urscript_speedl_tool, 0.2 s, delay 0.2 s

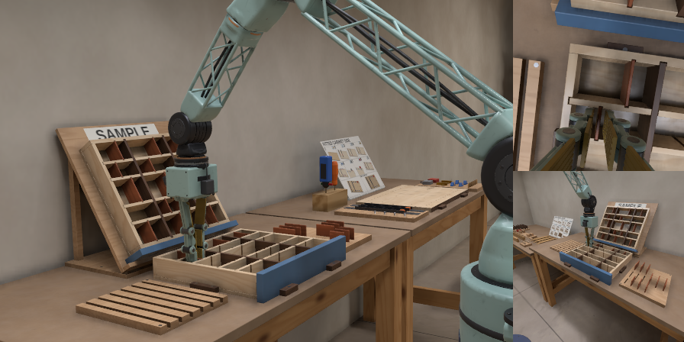R -172 412 1563, 0 100 0, 56 0 83, 16. Camera 477, 0 12 99, 100 2 0

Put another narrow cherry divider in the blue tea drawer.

speedl(in_tool([-0.027, 0.063, -0.054, 0.00, 0.00, 0.00]), a=5)
rq_move(232)
